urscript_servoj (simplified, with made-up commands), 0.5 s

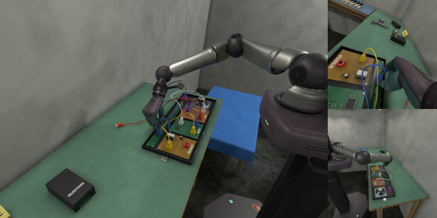R joints 56 91 70 84 -47 55 -56, 533 -3 46, -22 11 -97, 38 93 2, 1, tips 12 36 123, 16 60 125, 7 45 63, -10 42 56, -22 42 51. Torso joints 799. Base. Camera 362 635 557, 19 -82 -53, -97 -25 4
servoj([0.9725, 1.5860, 1.2295, 1.4614, -0.8164, 0.9518, -0.9689])
rq_move(253)
set_thumb([0.012, 0.036, 0.123])
set_index([0.016, 0.060, 0.125])
set_middle([0.007, 0.045, 0.063])
set_ring([-0.010, 0.042, 0.056])
set_little([-0.022, 0.042, 0.051])
set_torso([0.799])
set_base([0.000, 0.000, 0.0000])

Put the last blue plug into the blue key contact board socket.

servoj([0.9701, 1.6081, 1.2214, 1.4474, -0.8149, 0.9581, -1.0094])
rq_move(255)
set_thumb([0.020, 0.070, 0.106])
set_index([0.023, 0.024, 0.105])
set_ring([-0.010, 0.043, 0.057])
set_little([-0.022, 0.042, 0.052])
set_base([0.000, 0.000, 0.0003])
